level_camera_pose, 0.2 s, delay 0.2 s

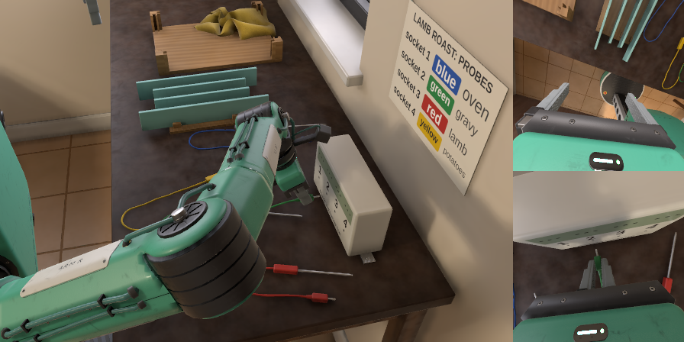R 92 696 679, 41 91 9, 21 0 -98, 12. L -368 460 1030, 0 100 0, 39 0 -92, 110. Camera 748, 0 68 73, 100 0 0
R523674420541591509521500402012 L408615508500600500539500408110

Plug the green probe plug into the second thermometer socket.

R525674420542590510522500402000
